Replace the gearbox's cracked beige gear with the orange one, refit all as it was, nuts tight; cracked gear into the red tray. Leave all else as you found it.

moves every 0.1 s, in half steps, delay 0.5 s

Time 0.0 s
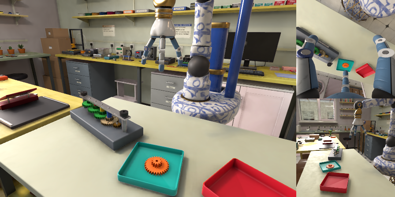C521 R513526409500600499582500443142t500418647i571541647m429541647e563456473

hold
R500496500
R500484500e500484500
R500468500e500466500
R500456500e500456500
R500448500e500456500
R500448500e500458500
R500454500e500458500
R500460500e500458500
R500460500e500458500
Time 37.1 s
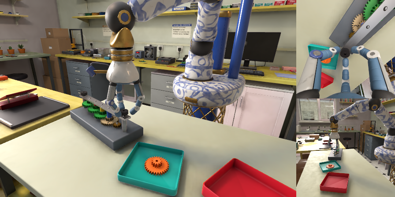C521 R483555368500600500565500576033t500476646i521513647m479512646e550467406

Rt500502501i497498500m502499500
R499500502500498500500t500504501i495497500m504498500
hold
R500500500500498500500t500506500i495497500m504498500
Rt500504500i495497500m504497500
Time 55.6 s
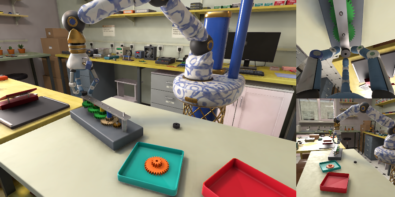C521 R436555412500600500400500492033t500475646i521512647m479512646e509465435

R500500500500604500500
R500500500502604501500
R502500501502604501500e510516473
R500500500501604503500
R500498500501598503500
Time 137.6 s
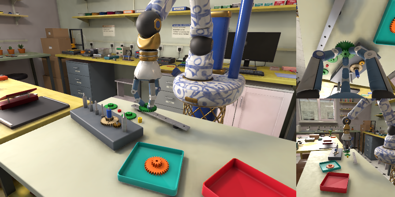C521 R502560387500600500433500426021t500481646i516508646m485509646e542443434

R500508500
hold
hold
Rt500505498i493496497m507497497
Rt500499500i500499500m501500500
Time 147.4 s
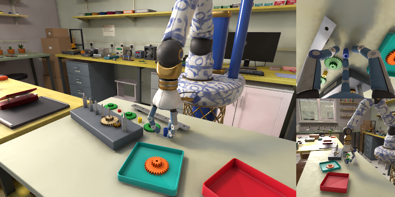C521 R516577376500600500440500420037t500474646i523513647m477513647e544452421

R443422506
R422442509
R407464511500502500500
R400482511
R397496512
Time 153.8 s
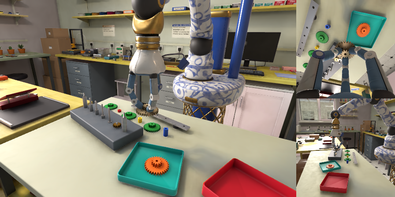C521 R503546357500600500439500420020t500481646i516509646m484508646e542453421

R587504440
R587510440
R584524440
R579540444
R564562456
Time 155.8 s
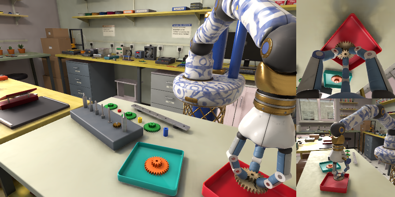C521 R557569320500600500439500420020t500481646i516508646m485509646e563481396

hold
hold
Rt500507497i490495496m510496495
R499502502t500502499i497498499m504498499
Rt500499500i501500500m499500500
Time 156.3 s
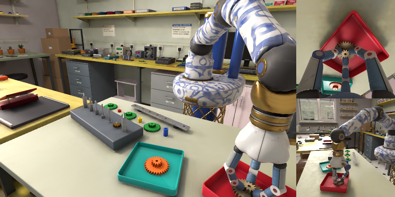C521 R556576319500600500439500420020t500481646i516508646m485509646e563484395

Rt500499500i501501500m499501500
Rt500499500i502501500m499501500
R500502500500500500500t500498500i502501500m498502500
Rt500495500i506503500m494504500
Rt500495500i507504500m493505500
Ri507505501m493505501
Rt500497501i506504501m494504501
R499498502i505504501
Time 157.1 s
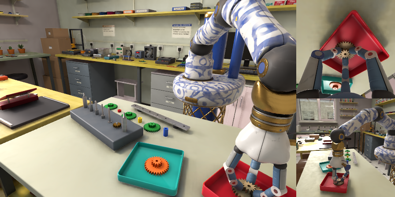C521 R556576319500600500439500420024t500479646i517509646m483509646e563485395

R499486502t500501500i499500500m501499500
R500470500t500507498i490495497m510494497
R500452500t500512495i483490493m516490493
R493444503t500499501i501500501m499500501
R463454517500502500500
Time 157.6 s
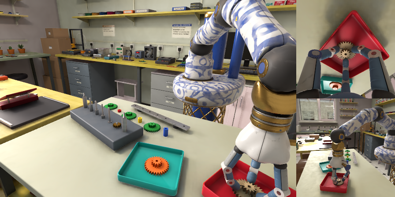C521 R556576319500600500439500420037t500473646i523513646m477514646e563484395

R429474528500506500500t500493503i509505504
R409486537500506500500e466468519
R402494541500506500500m499501500
R399498542500508500500
R397500541502508501500
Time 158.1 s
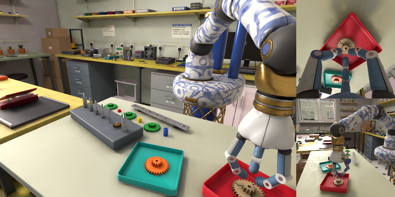C521 R556567320500600500439500420018t500481644i514508642m486508643e563480397

R399504542502506501500
R402508541500506500500
R416518534500506500500
R438526526502506501500
R467524514
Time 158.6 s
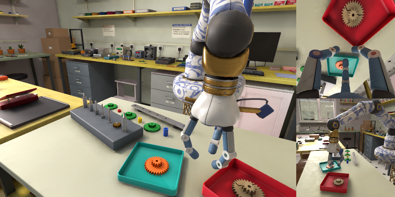C521 R532563329500600499435500424036t500474647i523513646m477513647e553471402

R490514505
R499508502
hold
hold
hold
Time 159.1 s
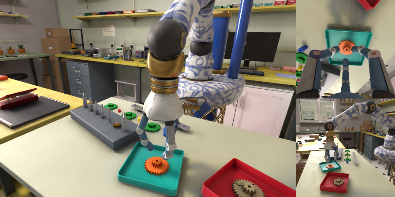C521 R509567339500600500431500428036t500474647i523513646m477513646e541471405

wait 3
R499504497498490499500
R500510493498480499500
R498518492500478500500
R499522494500482500500
R499522497498490499500
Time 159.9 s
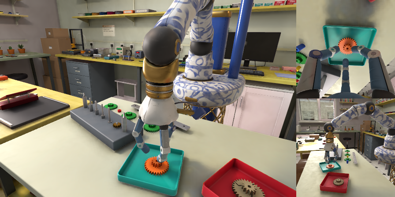C521 R507569339499600500430500428036t500474647i523513646m477513646e540472405

R500522500
R500514500
R500504500500500500500
hold
hold
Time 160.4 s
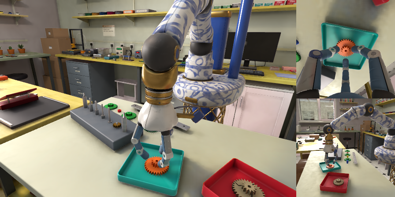C521 R507572338500600500441500419036t500474647i523513646m477513646e539475404

Rt500503500i498499500m502499500
Rt500505500i496498500m504498500
Rt500505500
Rt500505500i496498500m504497500
Rt500501500i496498500m499500500
Rt500504498i495497498m505497498
Rt500508496i491495495m510494495
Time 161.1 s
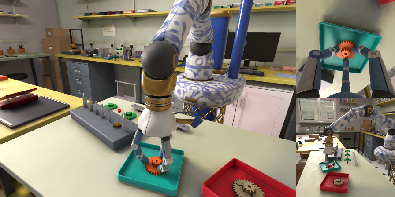C521 R507576338500600500442500418036t500474647i522513646m477513646e538477404

Rt500509496i491494495m511494495
Ri493496497m508495497
Rt500506498
hold
Ri493495497
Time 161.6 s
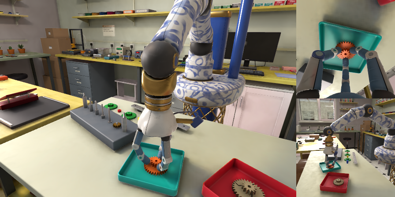C521 R507576338500600500442500418025t500480646i517510646m481511646e538477404

R500498500
R500484500
R500466500
R497440505500502500500
R491420511500506500500
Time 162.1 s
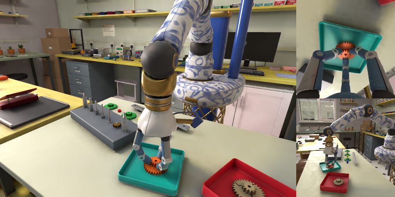C521 R507576338500600500442500418022t500482646i516510645m483510646e538477404

R476410525500506500500
R464414541501506498500t500507497m508496496
R450434556501506498500t500508497i491494496m510495496
R441454565502506501500t500509497i490493495m511494495
R436474573502506501500t500509496i489493494m511494494
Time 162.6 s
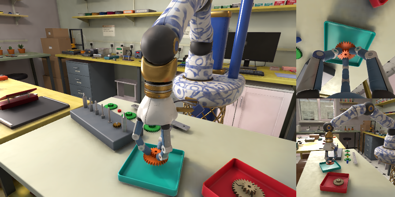C521 R507566338500600499442499419021t500482646i516509645m483510646e539473405

R433488578501506498500
R430498579501506498500t500506497i493495496m506496497
R431500577500506500500
R431502577502506501500
R432506575502506501500
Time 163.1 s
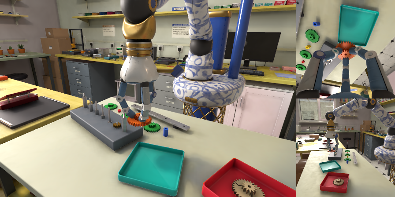C521 R494548352500600499437499422021t500482646i516509646m484510646e537460416

R441512565500506500500
R456516550500506500500
R475516527
R493514507
hold
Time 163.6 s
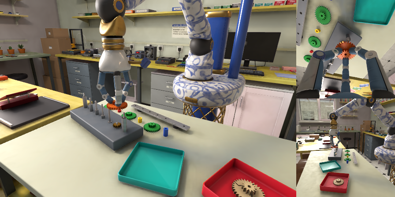C521 R475548373500600499433500426021t500482646i516509645m483510645e529455426

hold
hold
hold
hold
hold
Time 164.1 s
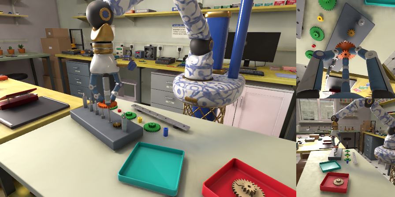C521 R467552382500600499430500428021t500482646i516509645m483510645e524456429

R502504501500496500500
R503508502502492501500
R503510502502494501500
R502510501500496500500
R500508500
R500506500
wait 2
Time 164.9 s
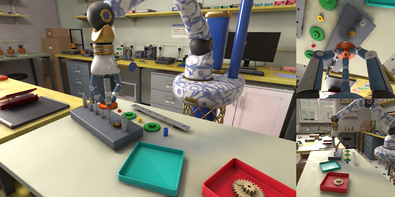C521 R468553382500600500432500426021t500482646i516509645m483510645e524456429

hold
R500512500
R500526500
R500538500
R500542500
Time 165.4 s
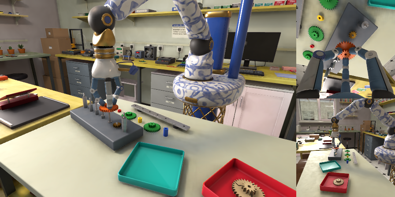C521 R468555382500600500434500425021t500482646i516509645m483510645e524456429

R500536500
R502526501
R501518503
R500514500
R500508500
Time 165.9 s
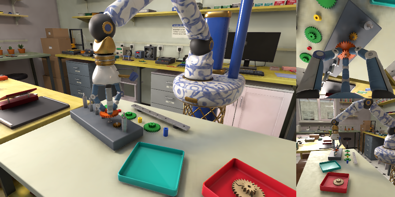C521 R468561382500600500434500425021t500482646i516509645m483510645e523458427

hold
hold
Rt500503499i496497499m503498499
Rt500499500i499500500m501500500
R500498500i501500500m499500500
